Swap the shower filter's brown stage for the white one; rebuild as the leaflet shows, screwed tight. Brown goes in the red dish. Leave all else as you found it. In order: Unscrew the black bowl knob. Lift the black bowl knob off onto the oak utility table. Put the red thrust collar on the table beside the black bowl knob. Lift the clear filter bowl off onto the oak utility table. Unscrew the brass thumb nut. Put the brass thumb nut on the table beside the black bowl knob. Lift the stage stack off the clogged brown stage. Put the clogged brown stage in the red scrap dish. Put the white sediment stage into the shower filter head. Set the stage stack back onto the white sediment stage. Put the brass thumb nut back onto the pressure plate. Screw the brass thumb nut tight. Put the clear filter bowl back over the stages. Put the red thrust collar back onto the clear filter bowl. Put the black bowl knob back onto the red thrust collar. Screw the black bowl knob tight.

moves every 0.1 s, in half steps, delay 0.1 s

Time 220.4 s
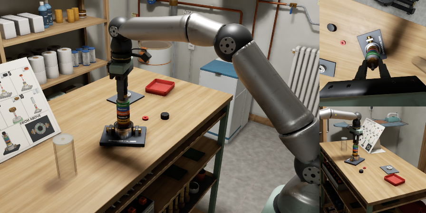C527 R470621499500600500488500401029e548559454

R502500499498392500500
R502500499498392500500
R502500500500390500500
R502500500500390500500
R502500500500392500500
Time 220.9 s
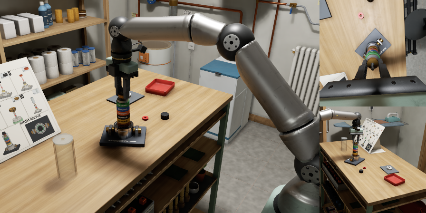C527 R470621499500600500581500441029e551560458

R502500500500392500500
R502500500500392500500e509510523
R500500500500396500500
R500500500500414500500
R500500500500438500500
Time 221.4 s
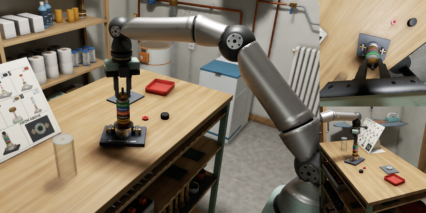C527 R470621499500600500593500536029e553562464

R500500500500468500500
R500500500500490500500
hold
hold
R500500500500524500513
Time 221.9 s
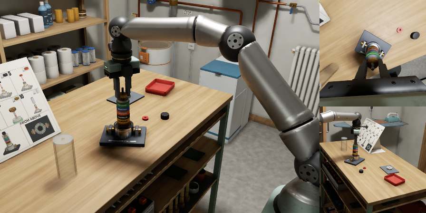C527 R470621499500600500583500555029e554562465

R500500500500550500500
R500500500500576500500
R500500500500598500500
R500500500500608500500
R500500500500608500500
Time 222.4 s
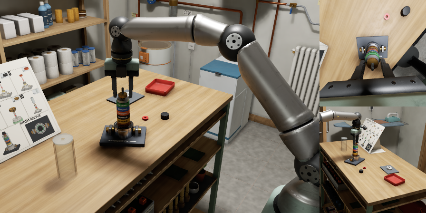C527 R470621499500600500600500492042e553561462

R500500500500608498500
R500500500500608498500
R500500500500610500500
R500498500500610500500
R500498500500608500500
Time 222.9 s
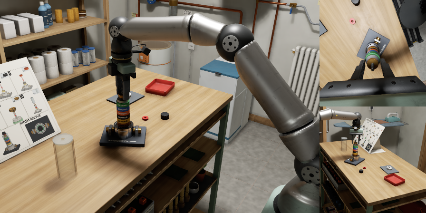C527 R470621499500600500542500409042e550560457

R500500500500608500500
R500502500500608500500
R498502500500608500500
R500500500500610500500
R500498500500610500500
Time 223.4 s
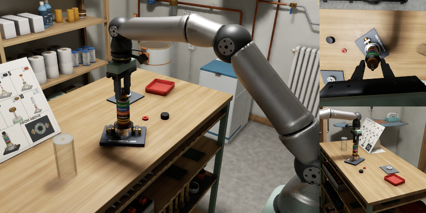C527 R470621499500600500443500418042e548559453

R500500500500608500500
R500500500500608500500
R500500500500608500500
R500500500500608500500
R500502500500608500500
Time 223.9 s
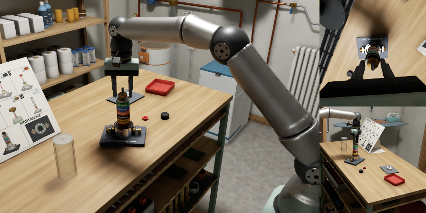C527 R470621499500600500400500508042e545559448

R500500500500610500500
R500500500500610500500
R500500500500608500500e494500490
R500500500500608500500
R502500500500604500500
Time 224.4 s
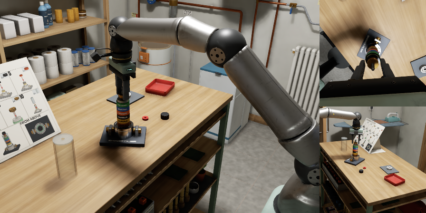C527 R470621499500600500457500590042e542559444

R500500498500586500500
R500500500500558500460
R500500500500508500460
R500500500500462500470
R500500500500424500500
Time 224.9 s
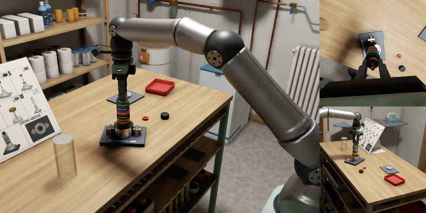C527 R470621499500600500502500600028e540560442

R500500500500400500500
R500500500500392500500
R500500500500392500500
R500500498500392500500
R500500498500390500500
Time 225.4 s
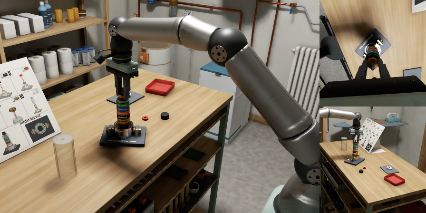C527 R470621499500600500420500560028e543559446

R500500498500390500500
R500500498500392500500
R500500498498392500500
R500500498498392500500
R500500498500392500500
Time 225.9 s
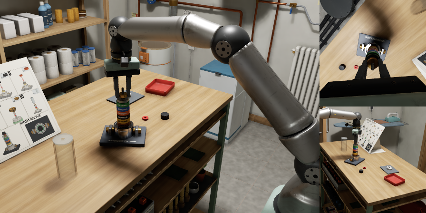C527 R470621499500600500408500460028e546559450

R500500498500390500500
R502500499498390500500
R502500499498392500500
R502500499500392500500
R502500499500390500500
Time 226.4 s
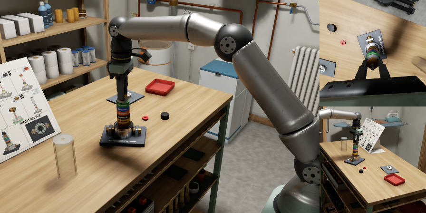C527 R470621499500600500488500401028e548559454

R502500499500390500500
R502500499500392500500
R502500500500392500500
R502500500500392500500
R502500500500390500500
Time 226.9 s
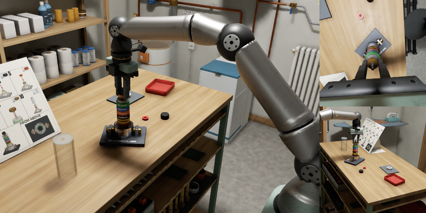C527 R470621499500600500580500440028e551560459

R502500500500390500500
R502500500500392500500
R500500500500396500500
R500500500500414500500
R500498500500440500500
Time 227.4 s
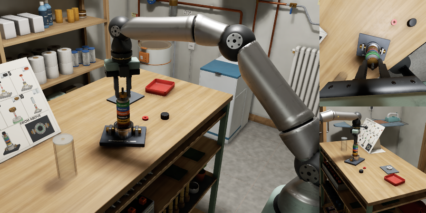C527 R470621499500600500593500536028e553561463

R500496500500468500500
R500492500
hold
R500498500500500500500
hold
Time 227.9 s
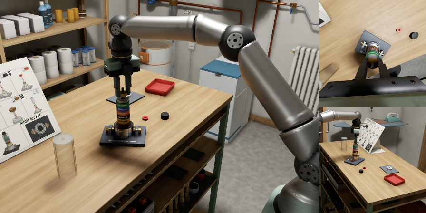C527 R470620499500600500583500555028e554562464

hold
R500486500
R500468500
R500452500
R502446500
R515450506500502500500
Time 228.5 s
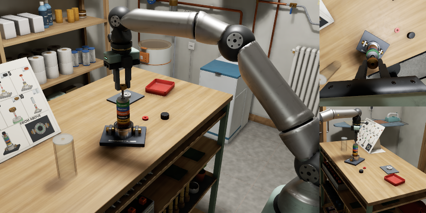C527 R470612499500600500583500555028e553562463

R534462514500504500500
R558476526500512500500
R576492533500518500500
R582516536500522500500e570464507
R578540533500522500500
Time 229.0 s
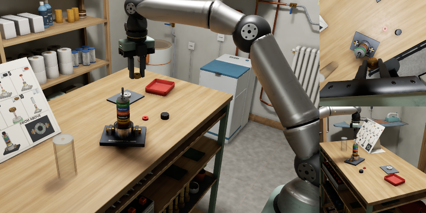C527 R484605505500600500589500546028e562555463

R569560531499522498500
R560568525500522500500
R550578522500522500500
R545584519500524500500
R535590517500524500500
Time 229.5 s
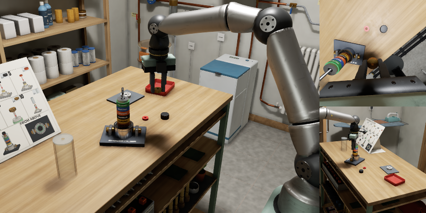C527 R501624513500600500597500525028e575549464

R530590513500522500500
R524592510500522500500
R519594509500522500500
R513588505500516500500
R508578502500510500500
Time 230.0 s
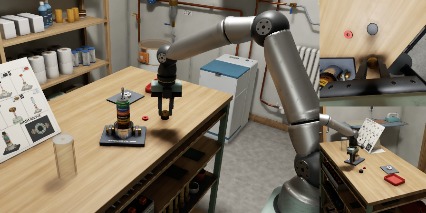C527 R508650516500600499600500504028e576553469

R502556500
R500536500
R500520500
R500512500
hold
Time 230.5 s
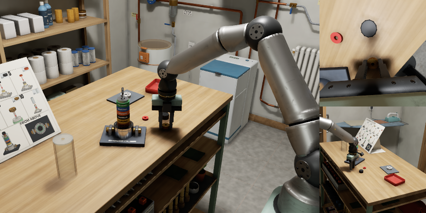C527 R509662516500600499600500501028e573557473

hold
R500500500
hold
R500500500500500500518
hold
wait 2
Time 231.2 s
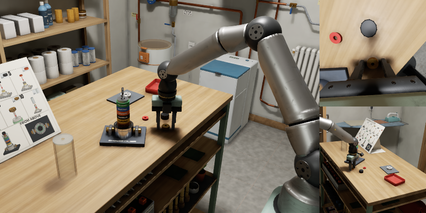C527 R509663516500600499600500501046e573557473

R500498500
R500484500
R500466500502502499526
R498440500504502499500
R496418499508502500500
R496402499515504499500
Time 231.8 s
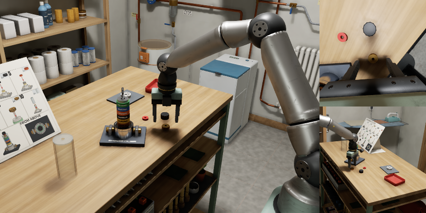C527 R508652516500600502600500500072e574554470

R491398496519506498500
R484398490523506499500
R479402485525506500500
R473406477523508497500
R462412470523508497500
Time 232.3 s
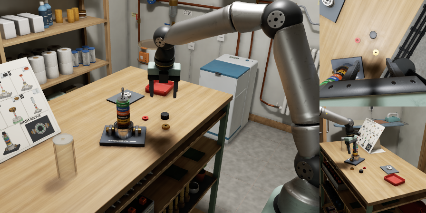C527 R504625513501598522600500495072e577543455

R450424459523506497500
R442438449523506497500
R433460445523508497500
R428480442523508497500
R424504441524506495500
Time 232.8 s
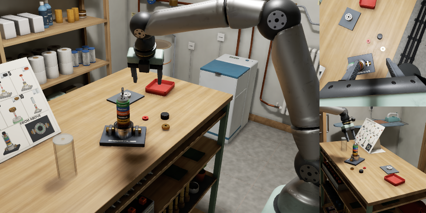C527 R489608500505590543599500487072e571541444

R425522445524506495500
R430546459524506495500
R442568476524506495500
R459584500524506495500
R475588521521506497500
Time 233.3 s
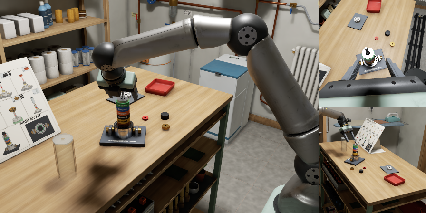C527 R471619489512578562598499481072e552549440

R492584535515504497500
R503576540509502498500e474532523
R507562539
R507548532502500500500
R506530520
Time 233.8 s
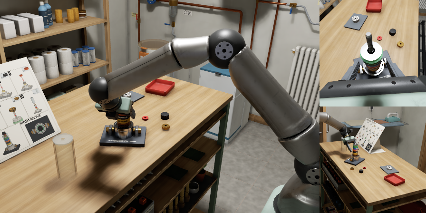C527 R469640499516571569598500478072e541559443

R504514509
R501504502
hold
R500500500
hold
R500500500500500500460
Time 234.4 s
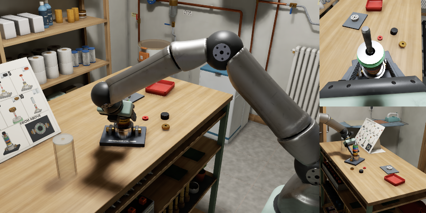C527 R470643501516571569598500478072e540561445

R500500500500500500460
R500500500500500500460
R500500500500500500490
R500498500500500500490
R500490500500500500490
R500478500
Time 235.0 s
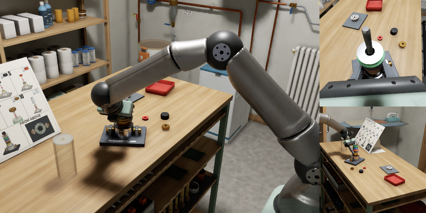C527 R470643501516571569598500478044e540561445

R500456500
R500436500
R500420500
R500416500
R500414500
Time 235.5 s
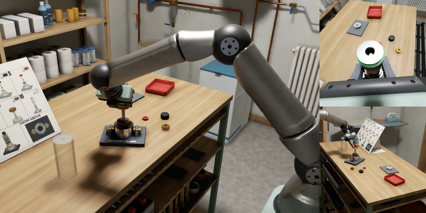C527 R470627501516571569598500478044e544557443

R500416500
R500430500
R499444498
R499456487
R498466473
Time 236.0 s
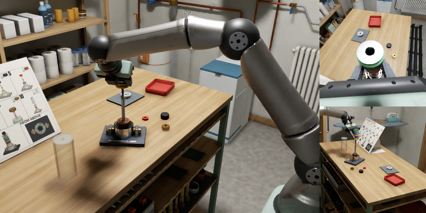C527 R470608500515571569598500478044e548553441

R498476450500496500500
R495486427500492500500
R496510415500492500500
R493536416500492500500
R493560424500490500500e499496485
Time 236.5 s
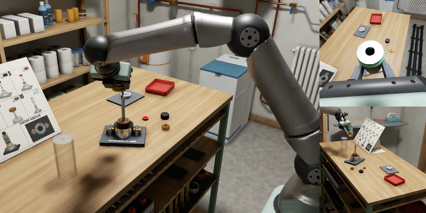C527 R469606483512571570599500484044e551548434

R495572433500490500500
R497582446500490500500
R495588452498490500500
R495592460498490500500
R495596468500488500500
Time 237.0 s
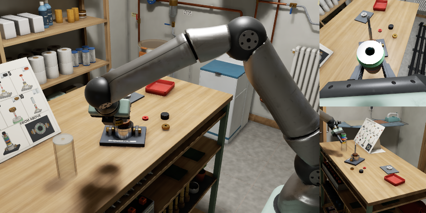C527 R468628466505571571600500493044e548549431

R498596475500488500500
R498594481500490500500
R499586487500494500500
R500574492500496500500
R499554498
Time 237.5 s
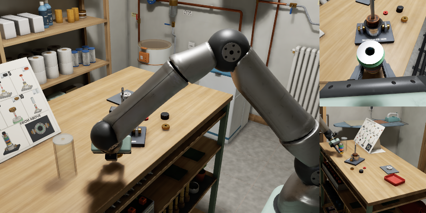C527 R467654461499570571600500502044e540556430

R500534500
R500520500
R500512498
hold
hold
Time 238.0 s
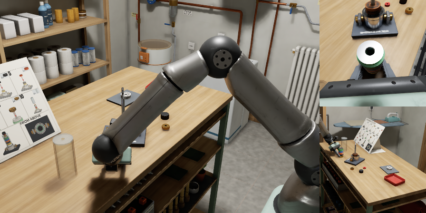C527 R467661461499570571600500502044e536560430

hold
R502502500500500500518
hold
R500500502
hold
R499486494
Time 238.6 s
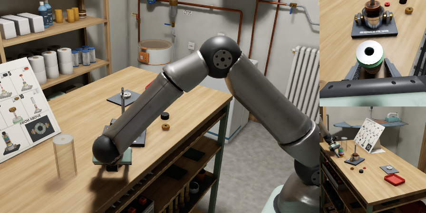C527 R467661461498571571600500502062e535560430

R500460482
R501438486500502502508e527472498
R501428504500506502500
R503426532500510500500
R504430552500512498500
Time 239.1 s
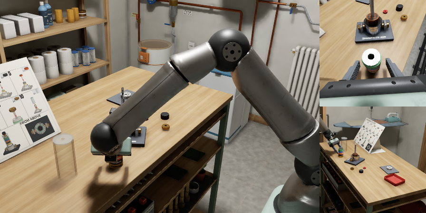C527 R467649459499571571600501500070e541555429

R505442575500514500500
R504456587500516500500
R505474592500516500500
R504496594500516500500
R505514590500514500500
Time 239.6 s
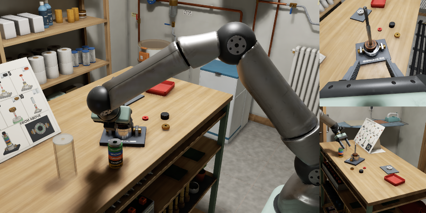C527 R468635480509571570599500487070e544554436

R504532577500510500500
R506542561502506500500
R506546543
R506536526
R505522514
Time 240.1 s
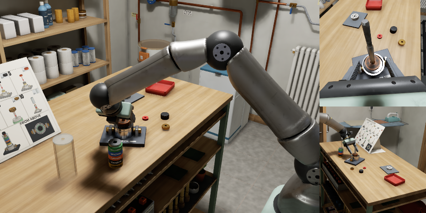C527 R470644499515571569598500478070e540561444

R501510504
hold
R500500500
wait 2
R500500500500500500460
R500500500500500500460
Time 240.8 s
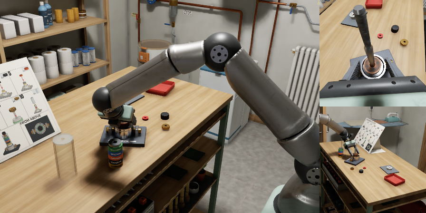C527 R470647501515571569598500478070e539562445

R500500500500500500460
R500500500500500500490
R500488500500500500490
R500470500498500500490
R500444500
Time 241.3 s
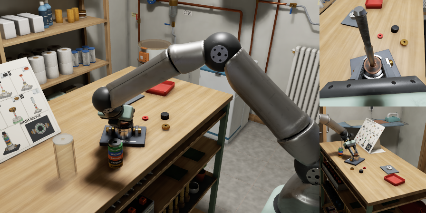C527 R470646501515571569598500478044e540562445

R500420500e525476498
R500402500
R500400500
R500400500
R500398502
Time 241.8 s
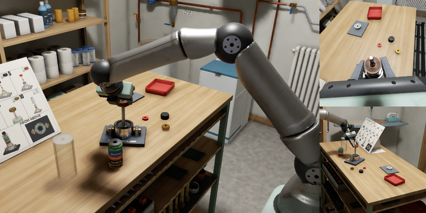C527 R470624501515571568598500478044e546555443

R504404511
R511412531502498500500
R521430560502494500500
R527452585500492500500
R530476600500490500500
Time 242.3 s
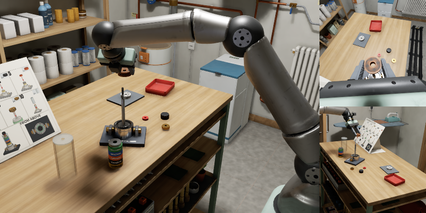C527 R473599508514571569598500481044e551551443

R533494604500488500500
R535506605502488500500
R535516605502488500500
R533524603500488500500
R532530600500488500500e521516550
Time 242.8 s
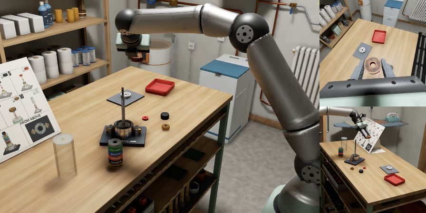C527 R481598536507571570600500491044e557552453

R530538598500488500500e520522552
R531542596502488500500
R529546593501488502500
R530550591500488502500
R530554591500488500500
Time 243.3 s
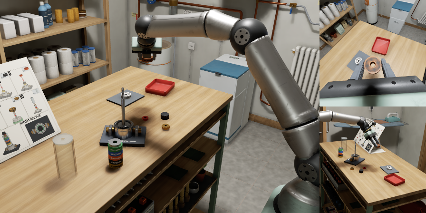C527 R489608564499571571600500502044e561558467

R528556589502488500500
R527560587502488500500
R527564585500488500500
R526568580500488500500
R525570578501488502500
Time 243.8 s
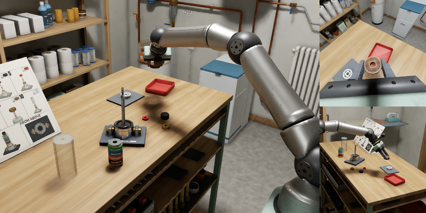C527 R497625589491571570599500513044e564572482

R523572575501488502500
R521576569500490500500
R517566551
R509548531
R503526513
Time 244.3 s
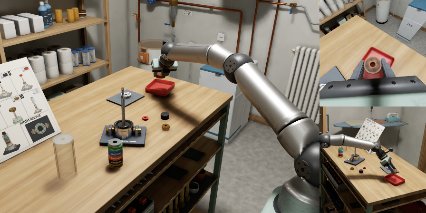C527 R503645608484571568598500522044e566593495

R501510504
hold
R500500500500498500500
hold
R500500498500500500500
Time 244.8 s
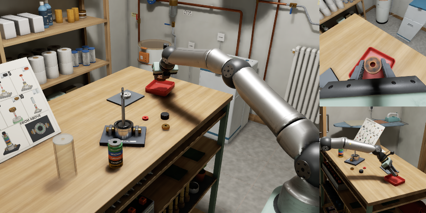C527 R504648610484571569597500523044e565596496

hold
R500500500
R496518501
R492548498
R490558498
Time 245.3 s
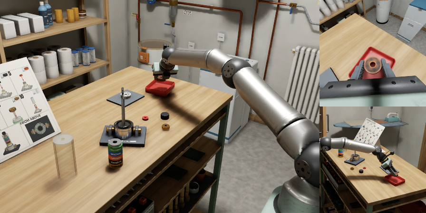C527 R503649610484571569597500523044e565597496

R494544499
R500528500
R502518500500498500500
R500508500
hold
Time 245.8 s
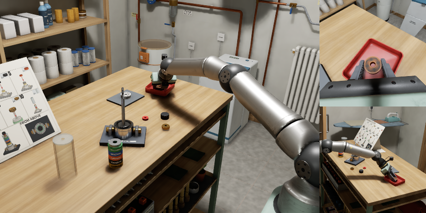C527 R502660609484571569597500523044e564601497

hold
R500502500500500500512
hold
hold
hold
R501486494
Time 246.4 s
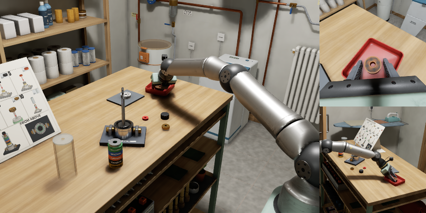C527 R502661609483571569597500524056e564601497

R504460484
R495440470500498500514
R474438453500494500500
R448446440500490500500e498444475
R430458432498488500500
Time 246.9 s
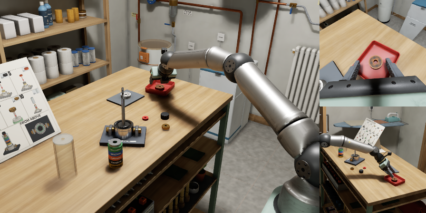C527 R500650603482570569597500526070e566589493

R420476430498486500500
R412488428500484500500
R414498430500484500500
R415506434500486500500
R429510444500490500500
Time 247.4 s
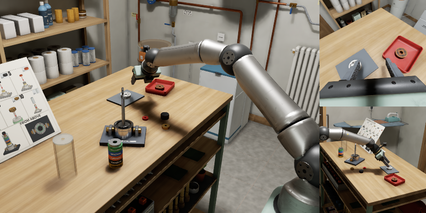C527 R478643583473571565592500539070e559581485

R450512461500494500500
R474508479500496500500
R492504492
hold
hold
